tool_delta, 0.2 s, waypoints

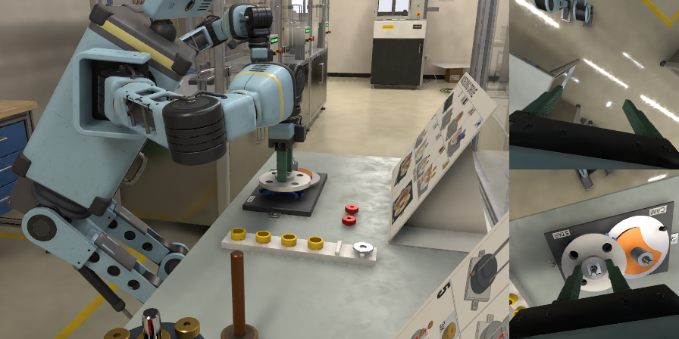R 63 358 1038, 1 100 1, 28 -1 96, 43. L 10 246 1582, 0 100 1, -6 -1 100, 110. Base. Camera 422, 0 32 95, 100 1 0

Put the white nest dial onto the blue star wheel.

R500500500500500500489 L500500500 B500500500
